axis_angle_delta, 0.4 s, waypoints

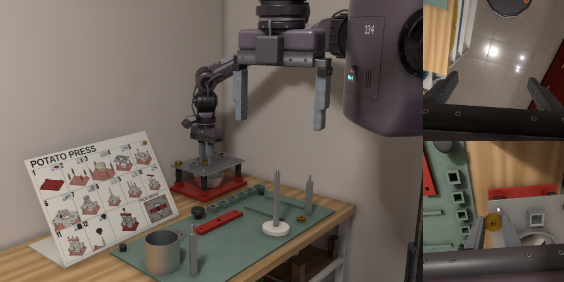R 412 -575 150, 0 1 -100, 67 -75 0, 26. L 377 277 483, 0 0 -100, -78 62 0, 110. Base. Camera 530 888 615, -9 -96 -26, -100 10 -1

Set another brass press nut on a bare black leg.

right position: 0.6 -0.4 -0.9; gripper: 0.0
left position: 0.0 0.0 0.0; rotation: 0.37 0.93 0.03 0.3
base: 0.0 0.0 0.0
